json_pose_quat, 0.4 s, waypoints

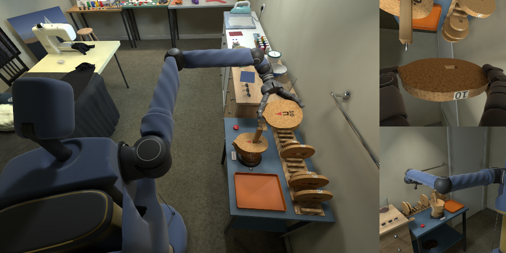R 258 -893 383, -91 -1 -43, -4 -99 12, 152, tips 0 -106 168, 15 99 172, -15 106 168. Base. Camera -281 -339 1060, 63 -9 -77, -20 -98 -5
{"arm": {"position": [0.258, -0.893, 0.383], "rotation": [0.038, 0.843, -0.049, -0.535], "gripper": 0.152, "thumb": [0.000, -0.106, 0.168], "index": [0.015, 0.099, 0.172], "middle": [-0.015, 0.106, 0.168]}, "base": [0.000, 0.000, 0.000]}

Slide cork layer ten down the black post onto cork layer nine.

{"arm": {"position": [0.258, -0.805, 0.369], "rotation": [-0.009, 0.737, -0.028, -0.675], "thumb": [0.000, -0.087, 0.176], "index": [0.015, 0.094, 0.175], "middle": [-0.015, 0.082, 0.178]}}
